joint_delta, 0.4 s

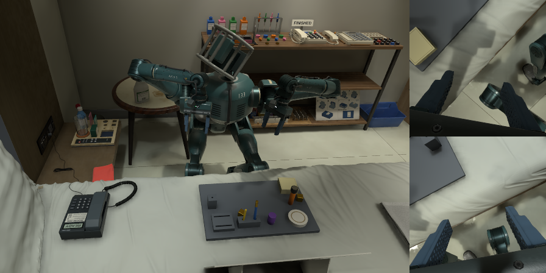R joints 148 42 -113 113 119 -88 -106, 392 -173 816, 27 -5 -96, -19 -98 0, 75. L joints 130 50 -93 113 122 -90 11, 374 153 809, 14 -21 -97, -83 -56 0, 65. Torso joints 14. Base. Camera 1451 -226 1547, -81 7 -59, 6 100 4

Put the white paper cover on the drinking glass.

R500501500500500500500500 L500499500500500500500500 B505526613
